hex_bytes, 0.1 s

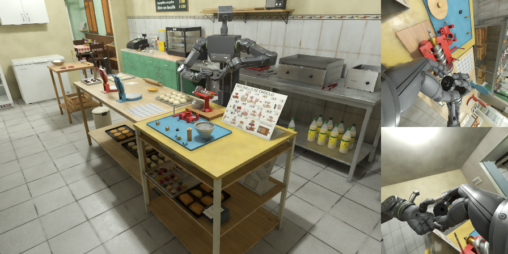R 147 456 1959, 89 1 -45, -37 -56 -75, 28, tips 12 18 105, 20 59 105, 5 59 105, -9 35 47, -18 35 43. L 159 456 1954, -90 0 44, 18 -92 36, 47, tips 12 -10 105, 20 -69 106, 5 -69 105, -8 -34 54, -18 -33 49. Base. Camera 765, -1 42 91, 100 3 0

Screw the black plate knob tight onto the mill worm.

800800800800800800D6D80080080080080080080080080080080080080080080080E8067AF8008008006A78008008008008008008008008008008008008067FE810800800800
